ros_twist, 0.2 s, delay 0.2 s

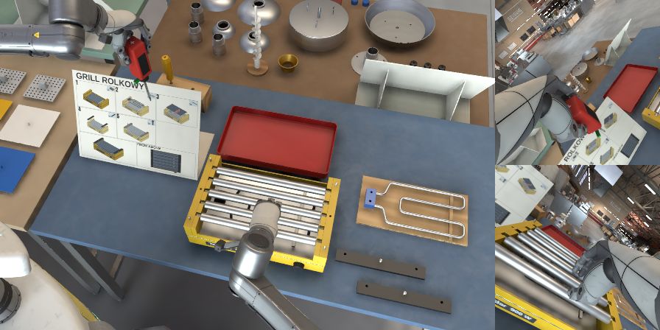R 575 -150 161, 24 10 -97, 89 38 26, 31, tips 15 27 134, 25 74 135, 7 75 135, -11 75 131. L 643 297 467, 0 0 -100, -100 0 0, 36, tips 14 -24 134, 26 -75 135, 6 -76 135, -11 -47 60. Base. Camera 146 -482 1280, 41 36 -84, 61 -79 -4

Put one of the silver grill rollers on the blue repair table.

right_twist: {linear: {x: 0.000, y: 0.005, z: -0.003}, angular: {x: 0.00, y: -0.01, z: -0.01}}
right_gripper: {position: 0.032}
right_thumb: {thumb_x: 0.000, thumb_y: 0.000, thumb_z: 0.000}
right_index: {index_x: 0.000, index_y: 0.000, index_z: 0.000}
right_middle: {middle_x: 0.000, middle_y: 0.000, middle_z: 0.000}
right_ring: {ring_x: 0.000, ring_y: 0.000, ring_z: 0.000}
left_twist: {linear: {x: 0.000, y: 0.000, z: 0.000}, angular: {x: 0.00, y: 0.00, z: 0.00}}
left_gripper: {position: 0.021}
left_thumb: {thumb_x: 0.000, thumb_y: -0.005, thumb_z: 0.000}
left_index: {index_x: 0.000, index_y: 0.000, index_z: 0.000}
left_middle: {middle_x: 0.000, middle_y: 0.000, middle_z: 0.000}
left_ring: {ring_x: 0.000, ring_y: 0.000, ring_z: 0.000}
cmd_vel: {linear: {x: 0.000, y: 0.000}, angular: {z: 0.00}}
